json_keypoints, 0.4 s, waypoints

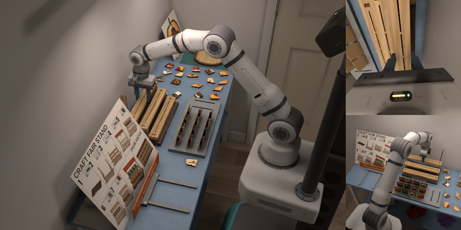R 687 -45 913, 0 -1 -100, 99 13 0, 41. Camera 1 1181 2010, 31 -69 -65, -92 -40 -1
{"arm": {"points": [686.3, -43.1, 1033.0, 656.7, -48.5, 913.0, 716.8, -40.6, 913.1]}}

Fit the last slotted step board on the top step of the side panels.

{"arm": {"points": [686.3, -44.0, 1032.7, 648.9, -50.5, 912.7, 724.6, -40.6, 912.8]}}
